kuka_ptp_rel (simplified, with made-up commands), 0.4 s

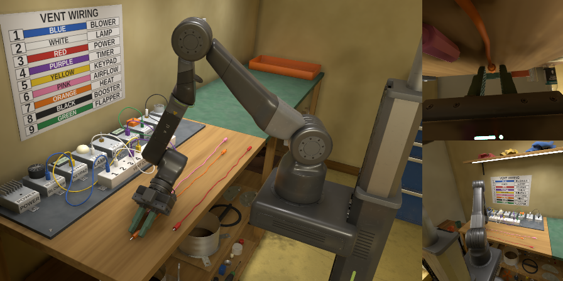R joints -22 60 96 95 49 29, 426 332 17, 2 82 -57, -100 3 0, 23. Torso joints 503. Base. Camera -54 988 695, 35 -83 -43, -90 -42 7

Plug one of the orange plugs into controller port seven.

PTP_REL {A1 0.05, A2 0.17, A3 -0.19, A4 -0.17, A5 0.23, A6 0.34}
GRIP(0.0)
